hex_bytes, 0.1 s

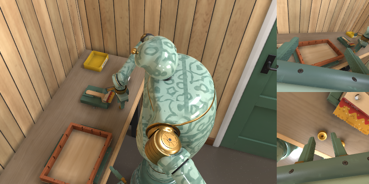R -96 1248 998, -3 100 1, -45 -3 89, 38. L -143 1010 439, -63 15 77, 77 -3 64, 110. Base. Camera 2138, 0 75 66, 100 -1 0

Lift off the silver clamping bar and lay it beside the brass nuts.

80C8137947D68378D7A85800800800800800800000800800800
